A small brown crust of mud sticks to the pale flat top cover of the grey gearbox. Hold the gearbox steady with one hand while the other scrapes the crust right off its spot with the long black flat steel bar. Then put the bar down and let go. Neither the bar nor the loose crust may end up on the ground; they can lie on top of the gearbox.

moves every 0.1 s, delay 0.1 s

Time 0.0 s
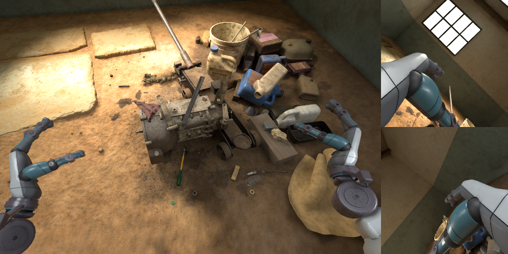C554 R600619341447497585584488552119t521486652i530630654m506630655e638612176 L407620317558505581578525442119t521513652i530370654m506370654e391621146

hold
R500503500 L500503500e501503500
R500510500e494512498 L500510500e503510500
R500518501e490522497 L500518500e504517500
R500524501e488527496 L500524501e501519500
R500526500e488527496 L500526501e498517501
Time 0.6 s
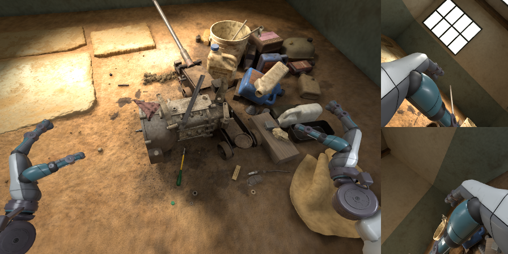C554 R600620340447498585584488552119t521486652i530630654m506630655e636612173 L407620315558505581578525442119t521513652i530370654m506370654e392620144

R500523500e489524497 L500523500e497515501
R500519500e491521497 L500519500e498514500
R500517500e492519498 L500517500e499514500
R500518500e489520497 L500518500e498513501
R500517500e487521496 L500517500e499512500
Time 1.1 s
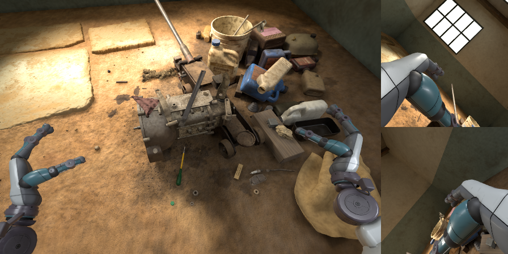C554 R600621337447497585584488552119t521486652i530630654m506630655e631614169 L408622313558505581578525442119t521513652i530370654m506370654e392619142

R501512499e487517496 L500512500e501510500
R500506499e491510497 L500505499e502505499
Re496503499 L500501499
hold
hold
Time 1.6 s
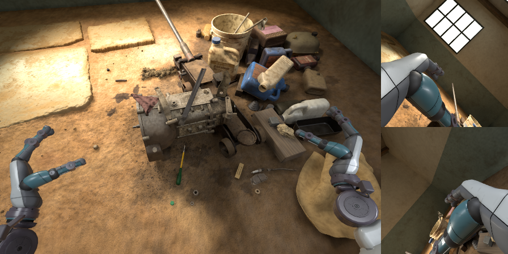C554 R600622337447497585584488552119t521486652i530630654m506630655e627618167 L408623312558505581578525442119t521513652i530370654m506370654e392619141

hold
R496500508498494503500t500503501i500497501m500497500 L501500502499500499500t500497501i500503501m500503500
R492500517496487506500t500506501i500493501m500493500 L503500505498500499500t500494501i500507501m500507500
R490500523495484507500t500510501i500490501m500490500 L505501510495500497500t500491501i500510501m500510500
R489500523495485507500t500510500i500490500m500489500e534484532 L507501513493501496500t500490500i500510500m500511500
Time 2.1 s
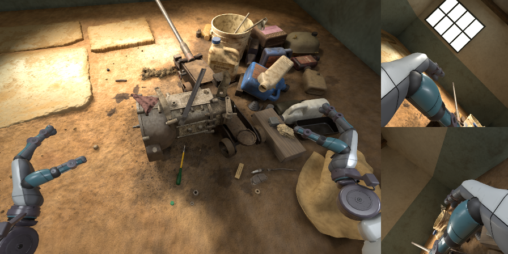C554 R598622341438497578578494562113t522491653i530623655m506625654e631616171 L408623314559506581578523442113t522509653i530377655m506375654e394621142

R487500524495485507500t500510500i500491500m500489500e541476539 L508500515492501495500t500490500i500509500m500511500
R486501526494485506500t500510500i500491500m500490500e540474543 L509500516491500495500t500489500i500509500m500510500
R484501529492486505500t500511500i500490500m500490500e535475547 L509501517491500494500t500489500i500510500m500510500
R482501532492487505500t500511500i500490500m500489500 L509502517491500494500t500489500i500510500m500511500
R480501534491488504500t500511500i500490500m500489500 L509502517491500494500t500489500i500510500m500511500
